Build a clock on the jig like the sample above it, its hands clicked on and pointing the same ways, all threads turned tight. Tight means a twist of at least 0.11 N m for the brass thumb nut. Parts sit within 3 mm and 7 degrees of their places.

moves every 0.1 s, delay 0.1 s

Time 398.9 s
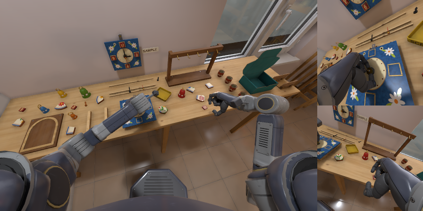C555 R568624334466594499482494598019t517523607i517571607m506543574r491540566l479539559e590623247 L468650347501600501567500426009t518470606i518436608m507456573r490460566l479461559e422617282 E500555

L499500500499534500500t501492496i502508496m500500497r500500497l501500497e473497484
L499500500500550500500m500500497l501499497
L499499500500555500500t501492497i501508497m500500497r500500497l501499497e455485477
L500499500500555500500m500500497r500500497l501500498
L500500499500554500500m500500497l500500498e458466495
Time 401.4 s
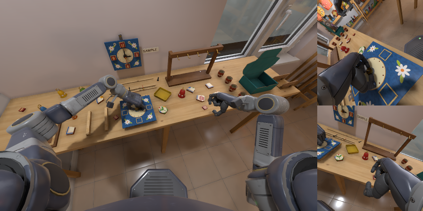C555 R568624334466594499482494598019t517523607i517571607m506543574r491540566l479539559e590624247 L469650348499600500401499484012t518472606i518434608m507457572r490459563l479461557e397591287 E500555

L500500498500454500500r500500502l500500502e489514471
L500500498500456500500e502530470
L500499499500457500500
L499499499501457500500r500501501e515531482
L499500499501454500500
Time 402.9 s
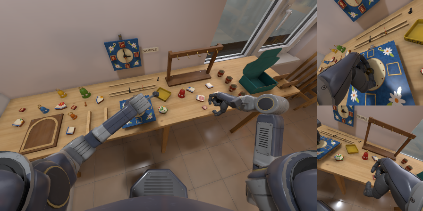C555 R568624334466594499482494598019t517523607i517571607m506543574r491540566l479539559e589624247 L468650347500600499545499411007t518469606i518438607m507457572r490460563l479461557e419619277 E500555

L498500500500556500500t500494498i501505498m500500497r500500497l501500498e457487476
L499500500500556500500i501506498m500500497l500500498
L499500500500554500500t500493497i501507497m500500497r500500497l500500498e458467499
L499501500500551499500t499492497i501508497m500500497l500500498
L499500500499547499500t499493497i501507497m500500497r500499497l500499498
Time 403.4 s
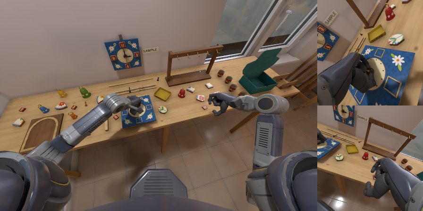C555 R568624334466594499482494598019t517523607i517571607m506543574r491540566l479539559e590623247 L469650348499600500448499415006t519468606i518438607m507457567r490460560l479460554e398605272 E500555

L499500500499544499500i501506498m500500497l500499498
L499500501500544499500t500494498
L499500501500545499500t500495498i501505498m500499498r499499498l500499499
L500500501500548499500l500499499
L501500500500553499500t499496499i500505499
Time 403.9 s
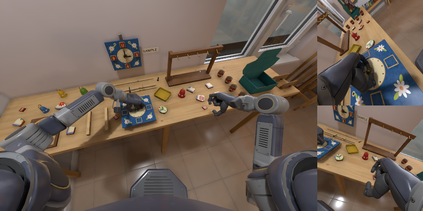C555 R568624334466594499482494598019t517523607i517571607m506543574r491540566l479539559e590624247 L468650348499600499404499473007t518468606i518438607m507456564r490459557l478459552e396595282 E500555

L501499500500555499500t499498499i500502499r501500500
L502499500500555499500t500501500i501500500m500501501r501501501l500501501e536481545
L502499500500540499500t500502500i500499500
L502499499500518500500t500503500i500498500r500500501
hold
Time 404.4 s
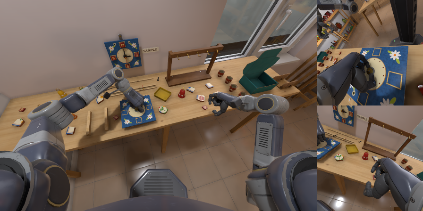C555 R568624334466594499482494598019t517523607i517571607m506543574r491540566l479539559e590623246 L469650348500600500417500556009t519471606i518436607m507457564r491459557l478459552e410588301 E500555

Li500498500
hold
Lm500500502r500500502l501500501
L500499500500493500500m500500504l501501502
L499500500500472500500t499501500i499500500m500500506r499500504l501502503
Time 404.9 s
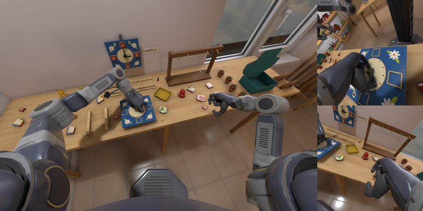C555 R568624334466594499482494598019t517523607i517571607m506543574r491540566l479539559e590624246 L469650348499600500415499553011t519472606i518434607m507457566r491459559l479460553e410588301 E500555

L498500499500453500500m500500505e469514465
L498499498500446500500r500500503l500501502
L498499498500447500500m500500502r500500502l500500502e473511461
L499499498501451500500m500500502r500500502e483515465
L500500499500454500500r500500502l500500502e494521469
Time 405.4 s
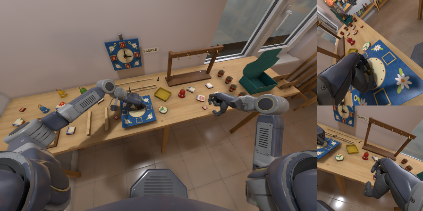C555 R568624334466594499482494598019t517523607i517571607m506543574r491540566l479539559e590624247 L468650348499600500407499464012t518473606i517434607m507457572r490459563l479461557e396596281 E500555

L500500499500456499500i500499501
L500500499500456500500
L500499499500455500500m500500501r500500501l501500501
L499499499501451500500
L499499499501448501500r500500501l500500501
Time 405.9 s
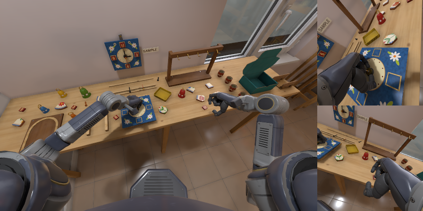C555 R568624334466594499482494598019t517523607i517571607m506543574r491540566l479539559e590623247 L469650348501600499458500409012t518473606i517434608m507457573r490459565l479461558e399606272 E500555

L499500499500446501500
L499501499499445501500t500495501i500505500m500499501e543518520
L499501498499445501500t500498500i500502499
L500500497500450501500t500495499i501505498m500500498r500500498l501499499e538501531
L500500497500469502500t500500499i500502499m499500500r500500501l501500500
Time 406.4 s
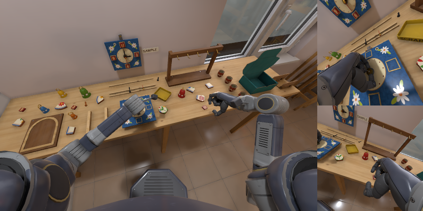C555 R568624334466594499482494598019t517523607i517571607m506543574r491540566l479539559e590623247 L468650347501600501561500421009t517470606i518436607m507456574r490459565l478461559e424619279 E500555

L499500498499494501500t500497498i501506498m500500498r500500499l501499499
L498500499499523500500t500494498i501508497m500500497r500500497l500500497
L498500499499545500500r500500497l501500497e467499474
L498500499500554500500t500493497m500500497r500500497l500500497
L498500500501556500500m500500497r500500497l501499498e457485479
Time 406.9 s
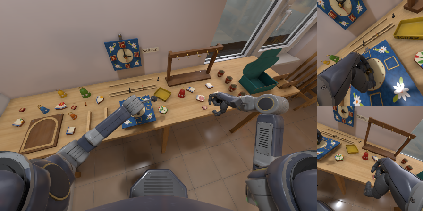C555 R568624334466594499482494598019t517523607i517571607m506543574r491540566l479539559e590624247 L468650348500600499519499402006t518469606i518439607m507456570r490459562l479461556e415618272 E500555

L499500500501555500500t500495498m500500497l500500498
L498500500500553500500t500496499i501505498m500500497r500500497l500499498
L498500501499549499500t500498499i501504498m500500497l500500498
L498500501500546499500t499498499i500503499m500500497r499499497l500499498
L499500501500545499500t498499499
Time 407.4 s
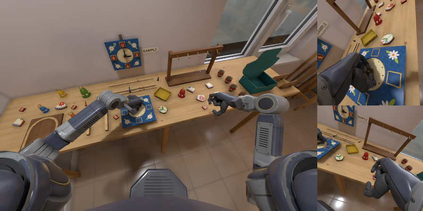C555 R568624334466594499482494598019t517523607i517571607m506543574r491540566l479539559e590623247 L469650348499600499431499428006t519468606i518438607m507456565r490459558l479460553e396602274 E500555

L499500501500544499500i500503499m500499498l500499499
L499500501500545499500r500499499l500499499
L500500501500549499500r500498499
L501499501500554499500t499499500i500503499r500499500e524484542
L501499501500556499500t500499500i500501500
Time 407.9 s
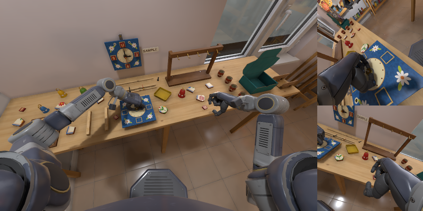C555 R568624334466594499482494598019t517523607i517571607m506543574r491540566l479539559e590623247 L469650348499600500400499499007t518469606i518438607m507455563r490457556l478458551e399595286 E500555

L502499501500552499500t500501500i500499500r500501500l500501501
L502499500500532499500t500502500i500498500r500501500
L502499500500512500500t499503501i500498500
Lt499502500
hold
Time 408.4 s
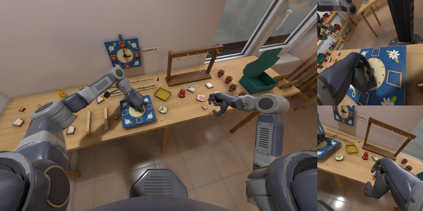C555 R568624334466594499482494598019t517523607i517571607m506543574r491540566l479539559e590623246 L469650348500600500417500556011t519472607i518435607m507455563r490458557l478459552e411589301 E500555

L499499499500496500500e498498499
L499500499500477500500i500499500m500501503r500501502l501500502e483505484
L499500499500456500500m500501505r500502503
L498499498500447500500e468516459
L498499498500446500500m500500503r500500502l500500502
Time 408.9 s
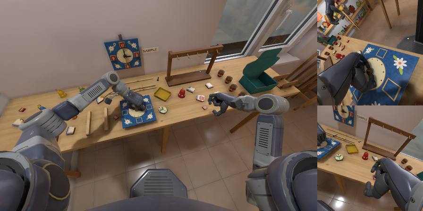C555 R568624334466594499482494598019t517523607i517571607m506543574r491540566l479539559e590624246 L469650348499600500400499504011t518472606i518434607m507456567r490460559l479459554e401594289 E500555

L499500498500449500500t499501500m500500504r500499503l501502503
L500500499501452500500r500499503e493521467
L500500500501454500500i499500501r500500502l500501502
L499500500500456500500r500500502
L499500499500455500500
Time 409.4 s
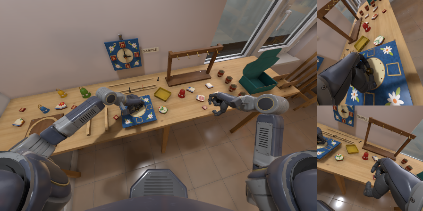C555 R568624334466594499482494598019t517523607i517571607m506543574r491540566l479539559e590624247 L468650348499600500429499430012t517473606i517434607m507456571r490460563l479461557e396602275 E500555

L499500498500451500500
L498499499500446501500
L499500499500444501500
L499500499500444501500t500495500i500504500m500500503r500500502l501500502e543519518
L499501498500445501500t500498500i500502499
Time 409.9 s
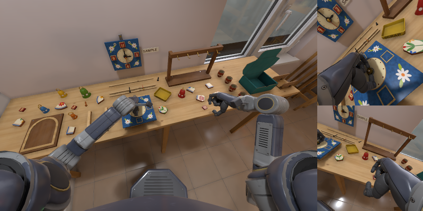C555 R568624334466594499482494598019t517523607i517571607m506543574r491540566l479539559e590624247 L468650348501600499517499402012t517473606i517434608m507456571r490460564l478461557e412618271 E500555

L500500498500450501500t500495499i501505498m499500500r500500499l501499500e537501531
L500500498500469501500t501493497i502507496m500500497r500500497l500500497
L499500499500494501500t501493497i502508496l501500497
L499500499499524501500t501492497i501508497m500500497r500500497l501500498
L499500500499546501500i501508497m500500497r500500497l501499498e468499475
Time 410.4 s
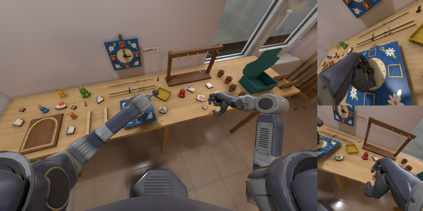C555 R568624334466594499482494598019t517523607i517571607m506543574r491540566l479539559e590623247 L468650347500600500563500422007t518469605i519437607m506457571r490460563l479461556e426620280 E500555

L499500500500554500500i501509497m500500497l500500498e460493473
L499500500500555499500m500500497r500500497l500500498
L500501500500554500500m500500497l500500498e459477490
L500501499500553500500t500494497i501508496m500500497r500499497l500499498
L500501499499549500500i501507497m500500497
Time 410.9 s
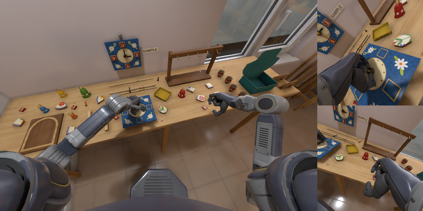C555 R568624334466594499482494598019t517523607i517571607m506543574r491540566l479539559e590624247 L468650348499600500468499405007t518468606i518437608m506456566r491460559l479460553e406614270 E500555

L500501499499545499500t500495498i501506497m500499498l500499499
L500501499500545499500m500499498r499499499l500499499
L500501500500545500500m500499499
L500500500500546500500r499499499l500499499
L501500499500551499500i501507497r500499499
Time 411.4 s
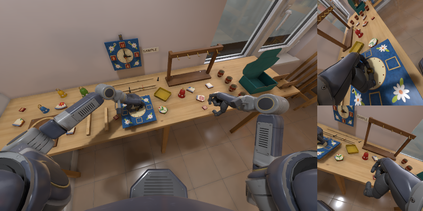C555 R568624334466594499482494598019t517523607i517571607m506543574r491540566l479539559e590624247 L468650348499600500404499471007t518468606i518437607m506455563r490458557l478459551e397597282 E500555

L501500499499554499500t500496499i501505498
L501500499499555500500t500499500i500502500e532481546
L501499499500551500500t500501500i500499500r500501501l500501501
L501499499500531500500t500503501i500498500
Lt500503500i500498500
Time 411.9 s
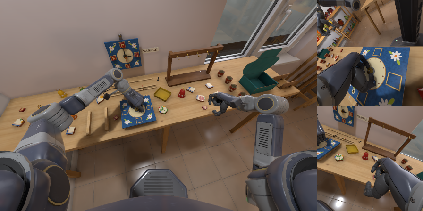C555 R568624334466594499482494598019t517523607i517571607m506543574r491540566l479539559e590624246 L469650348500600501416499555009t519470606i518436607m506455563r490459557l478459551e411589301 E500555

hold
Lm500500501r500500501
L500499499500495500500t499501500m500501505r500500502l501501504
L500500499500475500500m500502507r500499504l501501503e482507483
L499500499500455500500m500501507r500501505
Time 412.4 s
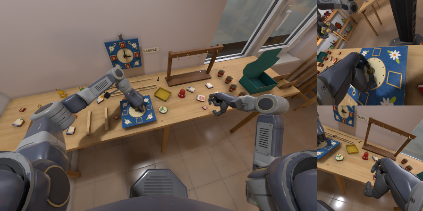C555 R568624334466594499482494598019t517523607i517571607m506543574r491540566l479539559e590624246 L469650348499600500409499542012t518472606i518435607m506457567r490459559l478460554e407591298 E500555

L498500498500446500500i500499500m500500506r500501503l501502503
L498499498500446500500r500500502e474514459
L499499498500449500500r500500502e483514464
L500499499500453499500m500500501r500500502l500500502e495522467
L500500499500454499500m500500501r500500502
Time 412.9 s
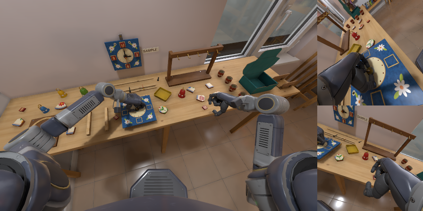C555 R568624334466594499482494598019t517523607i517571607m506543574r491540566l479539559e590623247 L468650348499600499414499449012t518472606i518433607m506457573r490460564l479462558e397601277 E500555

L500500499500454500500r500500502
L500499499500453501500l500499501
L499499499500449501500
L499499499501445501500
L499500498500444501500
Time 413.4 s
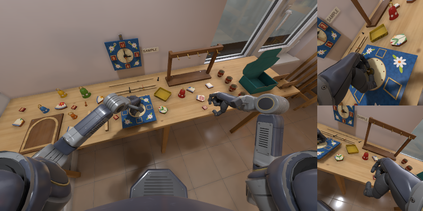C555 R568624334466594499482494598019t517523607i517571607m506543574r491540566l479539559e590623247 L469650348501600500490500400012t518472606i518433607m506457574r490460566l479461559e409616269 E500555

L499501498500445501500t500497500i500502500e543515520
L499501498499445501500
L500501498499453501500t500499500
L500501498500474502500
L499500499500500502500t500496498i500504498m500500498r500500498l500500499e499498504
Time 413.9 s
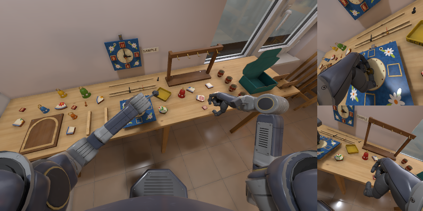C555 R568624334466594499482494598019t517523607i517571607m506543574r491540566l479539559e590624247 L468650347501600501568500427010t517471606i518435607m506457574r490460566l479461559e427620279 E500555

L498500499499528500500t501492497i501508497m500500497r500500497l501500497e478499486
L498500499499548500500m500500497
L498500499500555500500m500500497r500500497l501499497e462494472
L499500500500555500500t499492497m500500497r500500497l501499498
L499500500500554500500t499491497i501508497m500500497l500500498e458476493
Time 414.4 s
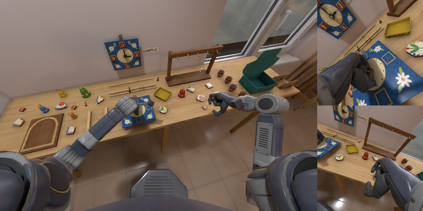C555 R568624334466594499482494598019t517523607i517571607m506543574r491540566l479539559e590624247 L468650348500600500505500400007t519469606i518437607m506457570r490460562l479460556e415619271 E500555

L499501500500553500500m500500497r500500497l500500498
L499501500499550500500m500500497l500500498
L499501501499547499500
L499501501500546499500m500500497r499499498l500499498
L499501501500546499500
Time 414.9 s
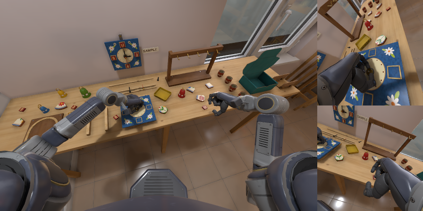C555 R568624334466594499482494598019t517523607i517571607m506543574r491540566l479539559e590623247 L468650348499600499417499444007t519469606i518437607m506457565r490459558l479460553e396601277 E500555

L500501501500548500500
L500500501500552500500t499493497m500499499r500499499l500499499
L501500501500555499500t499496498i501504498
L501500500500556499500t500499500i500501500m500500501r500500501l500500501e533479546
L502499500500546499500t500501500i500499500m500501501r500501501l500501501
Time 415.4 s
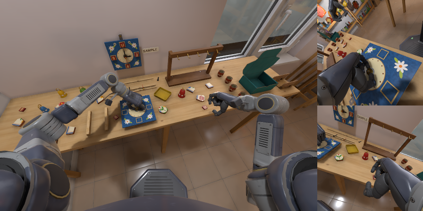C555 R568624334466594499482494598019t517523607i517571607m506543574r491540566l479539559e590623247 L469650348499600500407499537007t519469606i518437607m506456563r490458557l478459551e407592296 E500555

L502499500500524499500t500503501i500497500
hold
hold
Lt500501499
Lt500500499
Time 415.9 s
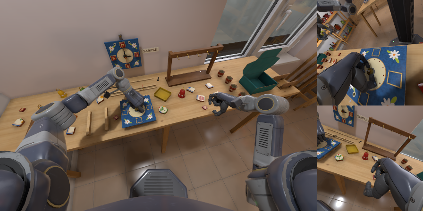C555 R568624334466594499482494598019t517523607i517571607m506543574r491540566l479539559e590624247 L469650348500600500417500556011t519471607i518434607m506457564r490459558l478459552e411590301 E500555

Lm500500501r500500501l501500501
L500499499t499500500m500500505r500501503l501502503
Lm500500506r500502503
Lm500500505r500500502
Lr500500502l500500502
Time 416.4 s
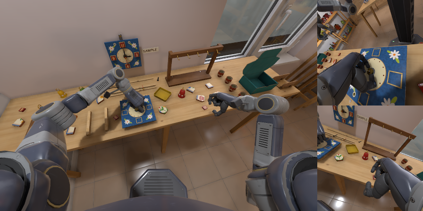C555 R568624334466594499482494598019t517523607i517571607m506543574r491540566l479539559e590624246 L469650348500600500417500556011t518472606i518434607m506457569r490461561l479461555e411590301 E500555

Lm500500501
L500500499500490500500
L499500500500468501500r500499501e479510478
L498499499500452501500
L498499498500446500500e471517459
L498499499500447499500m500500502r500500502l501500501
